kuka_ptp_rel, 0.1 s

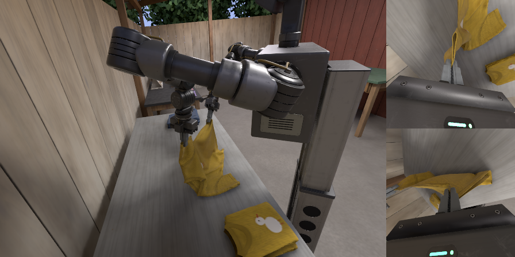R joints 100 49 -125 125 -28 3 -20, 416 -164 230, 0 61 -79, 0 -79 -61, 3. L joints 112 20 -117 131 -64 -2 99, 414 155 265, 10 0 -100, -98 14 -10, 3. Torso joints 849. Base. Camera 62 746 680, 41 -80 -45, -91 -41 -9

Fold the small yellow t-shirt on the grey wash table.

R: PTP_REL {A1 -0.49, A2 -0.76, A3 -0.39, A4 -1.81, A5 0.68, A6 0.78, A7 -0.70}
R: GRIP(0.3)
L: PTP_REL {A1 -0.78, A2 -0.03, A3 -0.39, A4 -1.94, A5 0.23, A6 0.00, A7 -2.24}
L: GRIP(0.5)
